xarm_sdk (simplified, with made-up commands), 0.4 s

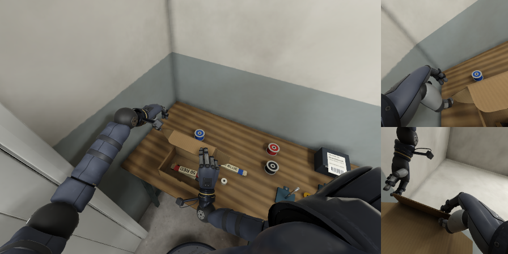R 430 -228 209, 90 -44 -2, 2 -2 100, 8, tips 15 36 124, 25 58 126, 8 59 127, -11 43 56, -22 41 51. L 625 -120 243, 10 -24 -96, -72 65 -24, 44, tips 15 -17 124, 23 -76 125, 6 -76 125, -10 -40 66, -22 -39 59. Base. Head -24 50. Camera 120 -31 803, 59 -26 -77, -41 -91 0
right.set_servo_cartesian([429.9, -228.4, 208.9, 91.3, -0.7, 63.6])
right.set_gripper_position(68)
right.move_thumb(15.2, 35.7, 123.8)
right.move_index(25.0, 57.8, 126.5)
right.move_middle(7.7, 58.8, 127.2)
right.move_ring(-10.5, 42.9, 55.6)
right.move_little(-22.1, 41.5, 50.6)
left.set_servo_cartesian([625.0, -119.7, 243.2, -166.2, -6.5, -133.7])
left.set_gripper_position(388)
left.move_thumb(15.2, -17.4, 124.3)
left.move_index(23.5, -76.0, 125.1)
left.move_middle(6.4, -76.3, 125.2)
left.move_ring(-9.7, -39.9, 66.0)
left.move_little(-21.7, -38.7, 59.3)
base.move(0.0, 0.0, 0.0)
head.move(-24.1, 49.9)

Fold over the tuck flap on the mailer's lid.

right.set_servo_cartesian([431.2, -229.5, 207.3, 91.6, -0.7, 63.5])
right.set_gripper_position(452)
right.move_thumb(15.2, 17.4, 124.5)
right.move_index(22.2, 84.2, 122.9)
right.move_middle(6.3, 82.8, 123.3)
right.move_ring(-10.5, 40.3, 63.3)
right.move_little(-21.2, 39.9, 56.8)
left.set_servo_cartesian([625.6, -119.9, 242.7, -166.2, -6.5, -133.7])
left.set_gripper_position(385)
left.move_thumb(15.3, -17.1, 124.3)
left.move_ring(-9.7, -39.9, 65.8)
left.move_little(-21.5, -38.7, 59.4)
base.move(0.1, 0.0, 0.0)
